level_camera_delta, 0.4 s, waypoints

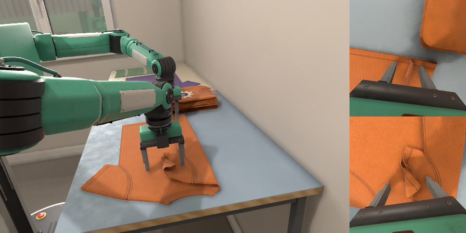R -65 403 595, 1 100 1, 99 -1 15, 90. L -60 403 936, -1 100 1, 99 1 16, 55. Base. Camera 428, -4 40 92, 100 9 0

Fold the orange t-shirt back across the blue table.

R408497482 L448500492499500500500
